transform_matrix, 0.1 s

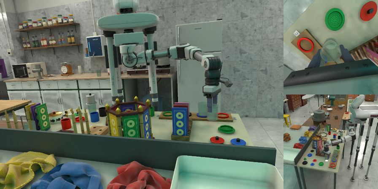R 654 418 94, 1 1 -100, 77 -64 0, 57. Base. Camera 1582 83 416, -97 -2 -24, 0 100 -8
matrix: 0.642 0.767 0.007 0.654 0.767 -0.642 0.006 0.418 0.009 0.001 -1.000 0.094; gripper: 0.057
base: 0.000 0.000 0.000

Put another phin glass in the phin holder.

matrix: 0.641 0.768 0.004 0.621 0.768 -0.641 0.007 0.454 0.008 -0.001 -1.000 0.103; gripper: 0.054
